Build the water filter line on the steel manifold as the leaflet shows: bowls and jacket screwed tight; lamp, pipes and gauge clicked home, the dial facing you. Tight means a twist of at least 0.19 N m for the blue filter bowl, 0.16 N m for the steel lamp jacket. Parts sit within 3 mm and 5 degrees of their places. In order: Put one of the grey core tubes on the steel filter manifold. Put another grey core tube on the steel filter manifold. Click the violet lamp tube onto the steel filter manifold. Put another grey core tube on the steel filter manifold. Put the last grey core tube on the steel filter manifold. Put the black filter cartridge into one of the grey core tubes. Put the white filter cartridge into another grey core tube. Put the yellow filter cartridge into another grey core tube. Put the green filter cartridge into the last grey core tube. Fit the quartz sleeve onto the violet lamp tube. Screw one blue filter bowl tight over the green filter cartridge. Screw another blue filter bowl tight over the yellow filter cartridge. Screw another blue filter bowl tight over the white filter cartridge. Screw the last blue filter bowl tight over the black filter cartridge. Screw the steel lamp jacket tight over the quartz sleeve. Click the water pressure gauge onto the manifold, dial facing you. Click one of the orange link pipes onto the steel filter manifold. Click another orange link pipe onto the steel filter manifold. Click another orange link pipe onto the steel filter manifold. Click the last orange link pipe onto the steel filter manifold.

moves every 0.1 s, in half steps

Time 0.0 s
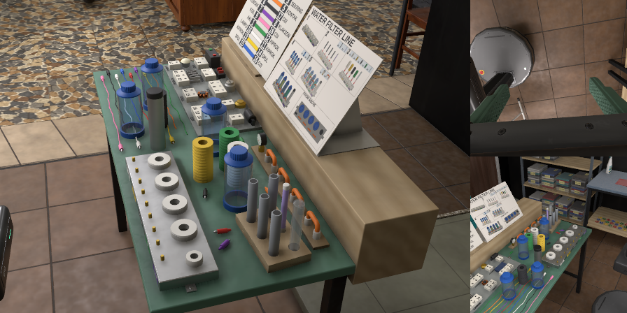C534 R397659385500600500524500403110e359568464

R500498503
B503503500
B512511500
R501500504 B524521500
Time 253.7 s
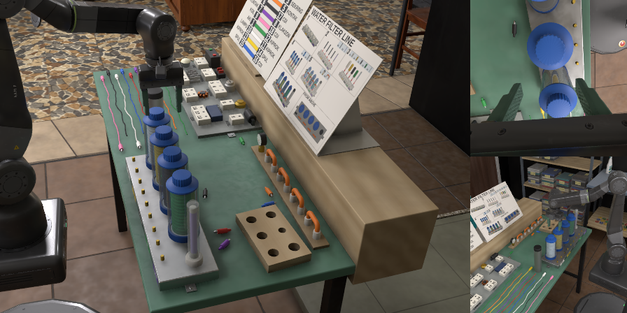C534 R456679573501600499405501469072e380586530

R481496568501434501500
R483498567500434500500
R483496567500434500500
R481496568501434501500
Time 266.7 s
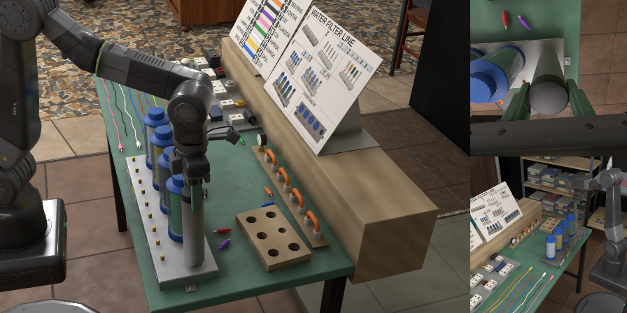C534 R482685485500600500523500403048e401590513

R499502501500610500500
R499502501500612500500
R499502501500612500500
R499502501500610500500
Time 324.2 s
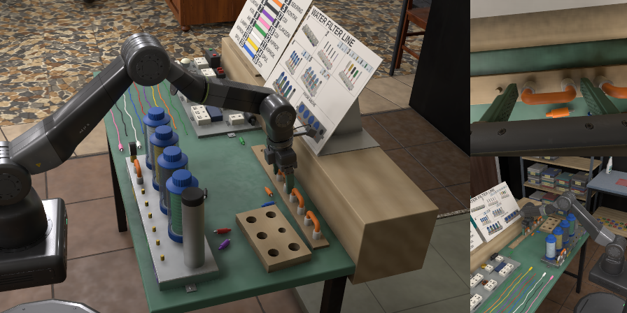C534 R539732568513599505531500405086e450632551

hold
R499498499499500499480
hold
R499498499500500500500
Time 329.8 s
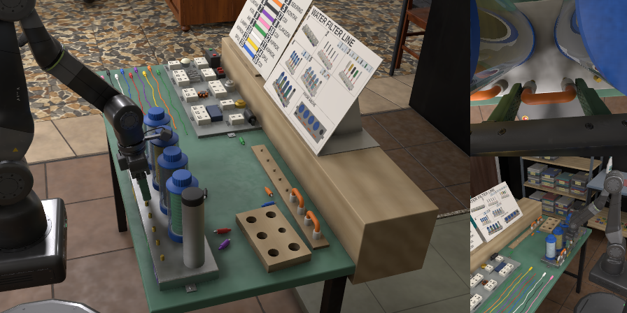C534 R445721542513599504532500405072e386587529

hold
R499506499
R499514499
R500516500500502500500
R500514500
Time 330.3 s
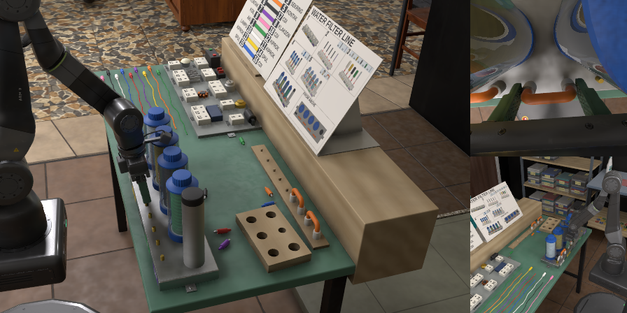C534 R445724542513599504531500405072e389588531

R500514500
R500516500
R499516499
R499516499
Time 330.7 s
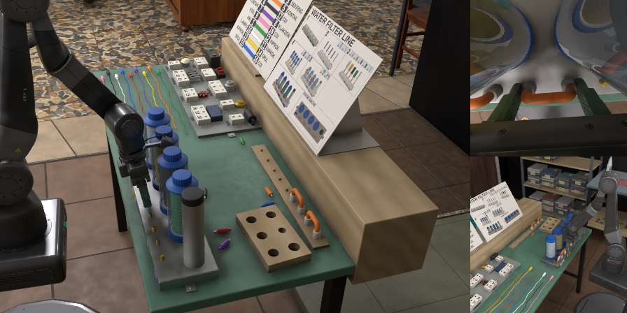C534 R445727542514599504531500405072e392589532

R499520499
R499524499
R499524499
hold
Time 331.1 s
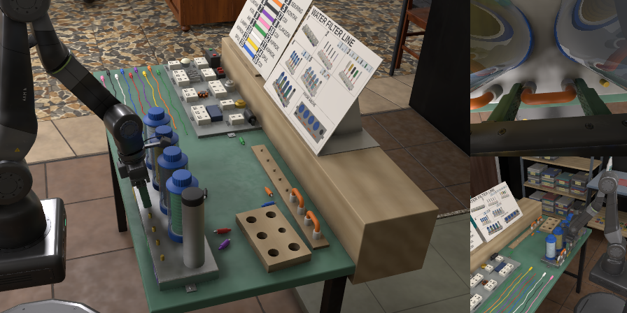C534 R445727542515599505531500405072e393589533

hold
R499522499
R499520499
R499512499
R499502499
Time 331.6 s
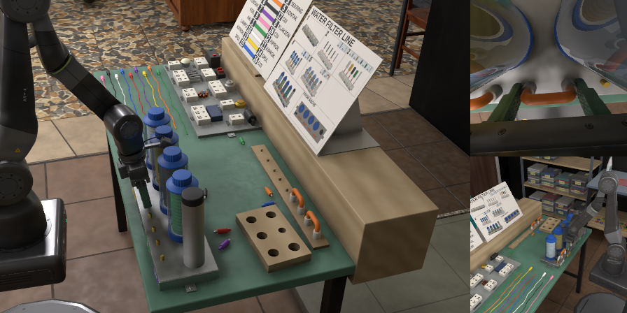C534 R445728542514599505531500405072e393589533

R499498499
R499494499
hold
hold
R499492499500500500511
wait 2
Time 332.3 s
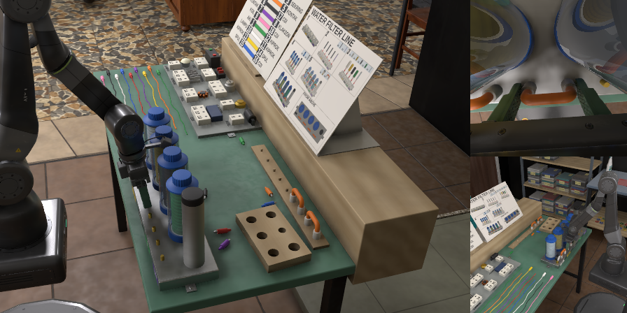C534 R445728542514599504531500405072e392589533

hold
hold
hold
hold
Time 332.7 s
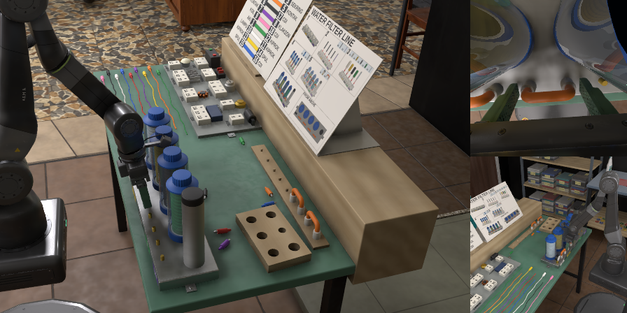C534 R445727542514599504531500405083e392588532

R500502500
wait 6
R500500500
hold
hold
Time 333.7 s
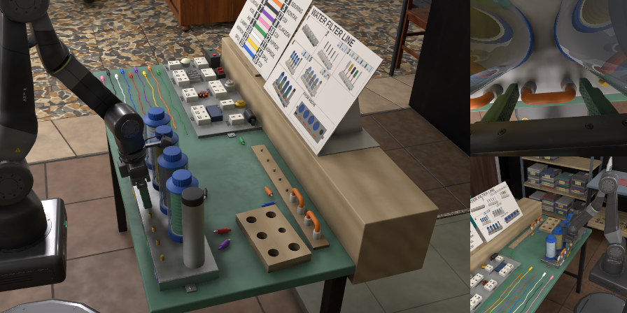C534 R445727542514599504531500405083e392589532

hold
R499486499
R499466499
R500444500
R500426500500500500503
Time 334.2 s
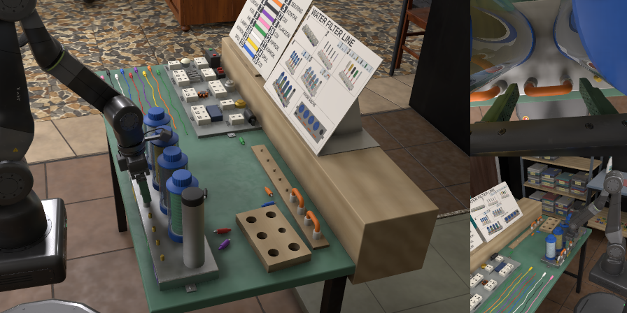C534 R445720542514599504531500405083e385587528

R499410499
R500400500
R500404500
R503414500
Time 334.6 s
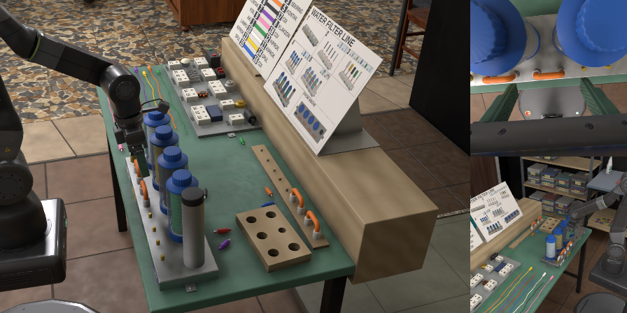C534 R445699542514599505531500405086e367585518

R511428501
R517440501
R525452501
R533462500
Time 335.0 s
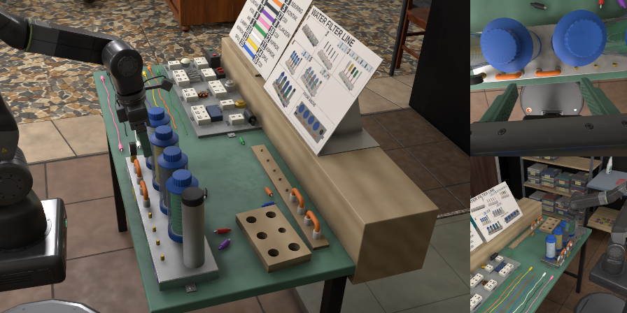C534 R449685542514599504531500405086e362585516

R541470501
R548474499
R557480500
R562488500
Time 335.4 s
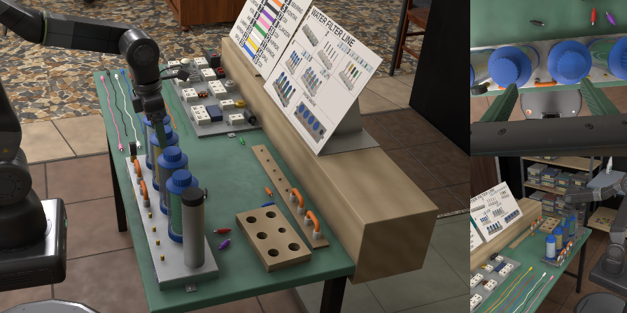C534 R459679542513599504531500405086e369585519

R566496502
R572502502
R579508501
R585514501
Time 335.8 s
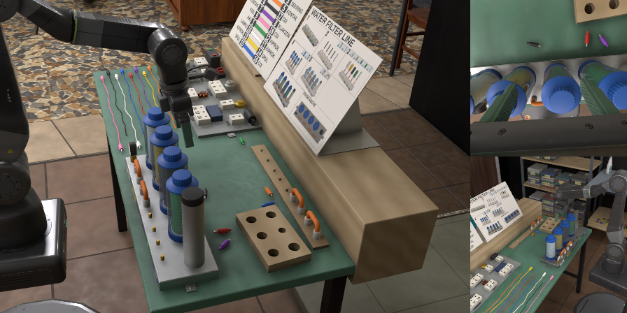C534 R475680542513599504531500405086e384586525

R591520501
R596524502
R600528501
R603530501
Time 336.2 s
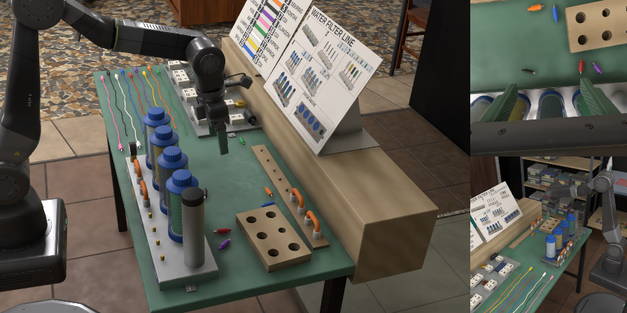C534 R497685543513599504531500405086e404592530

R603530501
R603530501
R600532501
R596532502
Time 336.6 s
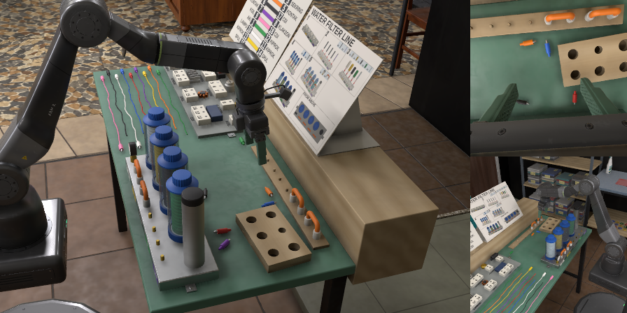C534 R520692543513599504531500405086e425603534

R588534501
R575536499
R565540500
R555544501
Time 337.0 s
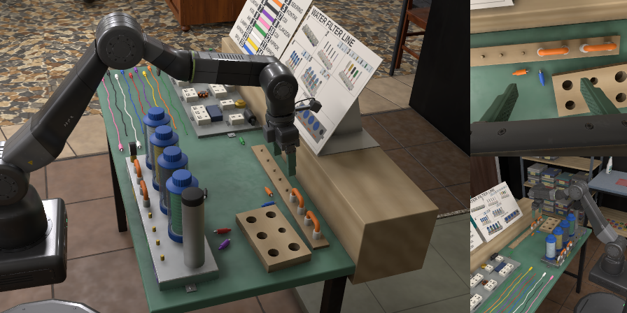C534 R538701544513599504531500405086e441616536

R544548501
R535548500
R524546500
R514544501
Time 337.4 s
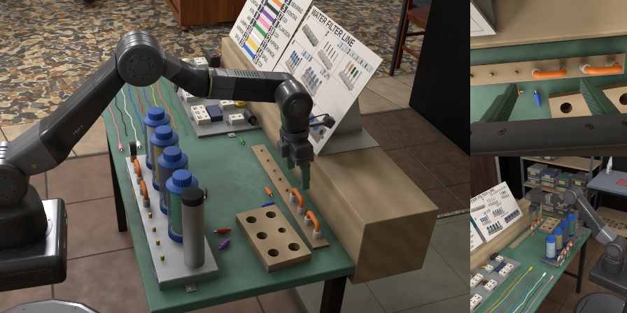C534 R546712544513599504531500405086e450626537

R506534500
R501524499
R499512499
hold
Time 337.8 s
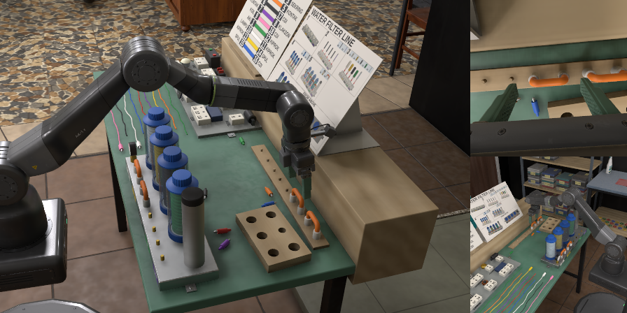C534 R547718544513599504531500405086e452629538

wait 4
R497496500
hold
hold
hold
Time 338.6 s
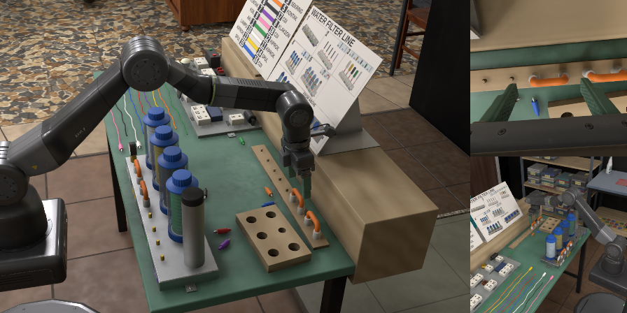C534 R547717544514599504531500405086e451629538

R499510501
R499524501
R497538500
R499544499
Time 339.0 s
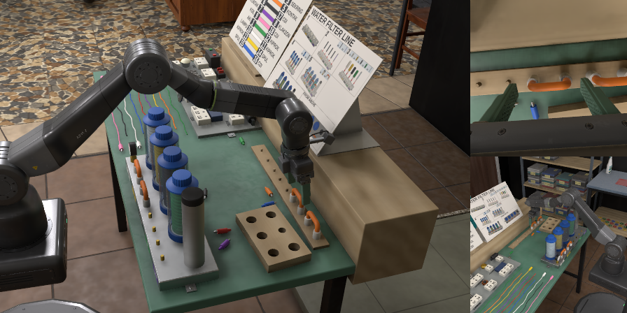C534 R547724544513599504531500405086e453631538

R499542499
R497536500
R497526500
R497518500
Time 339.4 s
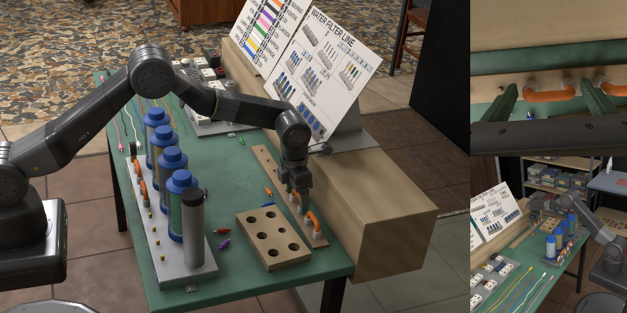C534 R547731544514599504531500405086e455634539

hold
R499502499
R500498500500500500480
hold
